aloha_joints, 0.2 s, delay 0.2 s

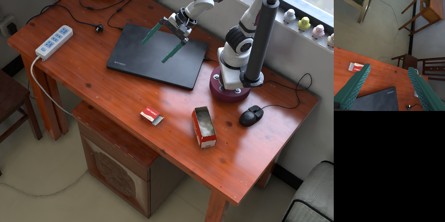R joints -21 -27 124 -21 48 133, 320 98 382, 65 15 -75, 69 -54 49, 80. Camera 439 1231 1744, -8 -54 -84, -99 11 2
[-0.369, -0.464, 2.169, -0.368, 0.840, 2.313, 1.00]

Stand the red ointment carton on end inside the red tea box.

[-0.495, -0.312, 2.180, -0.564, 0.915, 1.774, 1.00]
